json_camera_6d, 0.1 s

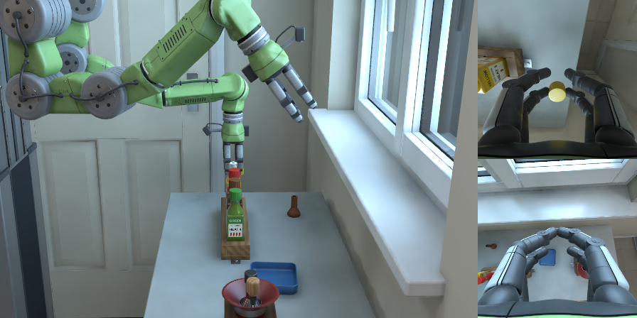R 128 -102 1179, 61 75 25, 0 32 -95, 0, tips 18 -6 146, 18 7 145, -18 24 146, -18 -24 146. L -19 28 1836, -1 95 32, -8 -32 94, 20, tips 18 18 146, 18 -18 147, -18 -20 147, -18 20 147. Base. Camera 719, 1 -95 -32
{"right": {"position": [0.128, -0.102, 1.179], "rotation": [0.794, -0.575, -0.196, -0.003, 0.319, -0.948], "gripper": 0.000, "thumb": [0.018, -0.006, 0.146], "index": [0.018, 0.007, 0.145], "middle": [-0.018, 0.024, 0.146], "ring": [-0.018, -0.024, 0.146]}, "left": {"position": [-0.019, 0.028, 1.836], "rotation": [-0.997, 0.019, -0.074, -0.076, -0.320, 0.944], "gripper": 0.020, "thumb": [0.018, 0.018, 0.146], "index": [0.018, -0.018, 0.147], "middle": [-0.018, -0.020, 0.147], "ring": [-0.018, 0.020, 0.147]}, "base": [0.000, 0.000, 0.000]}

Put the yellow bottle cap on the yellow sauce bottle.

{"right": {"position": [0.128, -0.102, 1.179], "rotation": [0.795, -0.574, -0.196, -0.003, 0.319, -0.948], "gripper": 0.000, "thumb": [0.018, -0.004, 0.145], "index": [0.018, 0.005, 0.144], "middle": [-0.018, 0.023, 0.146], "ring": [-0.018, -0.024, 0.146]}, "left": {"position": [-0.018, 0.012, 1.827], "rotation": [-0.928, 0.114, -0.355, -0.373, -0.300, 0.878], "gripper": 0.020, "thumb": [0.018, 0.019, 0.146], "index": [0.018, -0.018, 0.147], "middle": [-0.018, -0.003, 0.141], "ring": [-0.018, 0.002, 0.141]}, "base": [0.000, 0.000, 0.000]}
